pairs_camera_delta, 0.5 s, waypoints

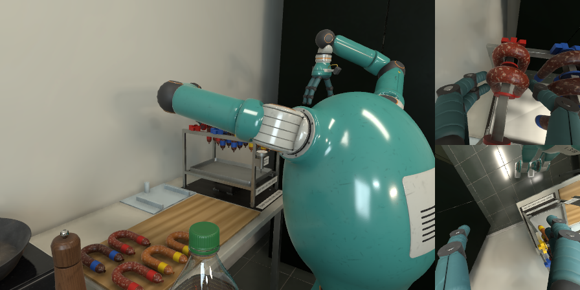R 415 -184 1235, -2 97 23, -83 11 -54, 126, tips 0 -75 146, 12 74 147, -12 74 147. L -19 -93 1364, 33 47 82, 88 15 -44, 65, tips 0 43 145, 12 -41 147, -12 -38 146. Base. Camera 504, 1 -97 -23

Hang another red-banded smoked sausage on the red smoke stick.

R: position x=+0 y=+0 z=+0 index index_x=+0 index_y=+0 index_z=+0 middle middle_x=+0 middle_y=+0 middle_z=+0 | L: position x=+0 y=+3 z=+1 grip=+4 thumb thumb_x=+0 thumb_y=+3 thumb_z=+0 index index_x=+0 index_y=-2 index_z=+0 middle middle_x=+0 middle_y=-3 middle_z=+0
